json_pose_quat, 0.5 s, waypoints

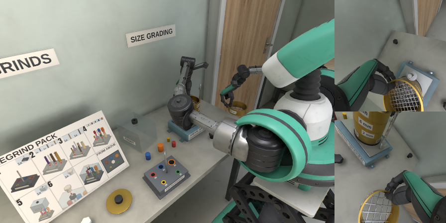R 440 -226 105, -28 -8 -96, 91 28 -29, 0, tips 15 40 124, 23 53 125, 6 55 125, -10 43 56, -22 42 51. L 587 -19 186, -28 16 -95, -85 41 33, 2, tips 15 -36 124, 23 -53 125, 6 -53 124, -10 -43 56, -22 -42 51. Base. Camera -70 622 712, 66 -49 -56, -63 -78 -5
{"right": {"position": [0.440, -0.226, 0.105], "rotation": [0.089, -0.588, -0.795, 0.118], "gripper": 0.000, "thumb": [0.015, 0.040, 0.124], "index": [0.023, 0.053, 0.125], "middle": [0.006, 0.055, 0.125], "ring": [-0.010, 0.043, 0.056], "little": [-0.022, 0.042, 0.051]}, "left": {"position": [0.587, -0.019, 0.186], "rotation": [0.078, 0.521, -0.837, -0.146], "gripper": 0.002, "thumb": [0.015, -0.036, 0.124], "index": [0.023, -0.053, 0.125], "middle": [0.006, -0.053, 0.124], "ring": [-0.010, -0.043, 0.056], "little": [-0.022, -0.042, 0.051]}, "base": [0.000, 0.000, 0.000]}

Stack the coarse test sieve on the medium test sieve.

{"right": {"position": [0.440, -0.226, 0.106], "rotation": [0.089, -0.588, -0.795, 0.119], "thumb": [0.017, 0.056, 0.118], "index": [0.021, 0.045, 0.122], "middle": [0.005, 0.047, 0.122], "little": [-0.021, 0.042, 0.051]}, "left": {"position": [0.587, -0.020, 0.219], "gripper": 0.026, "thumb": [0.015, -0.026, 0.124], "index": [0.023, -0.067, 0.125], "middle": [0.006, -0.066, 0.125], "ring": [-0.010, -0.041, 0.062], "little": [-0.022, -0.041, 0.055]}}
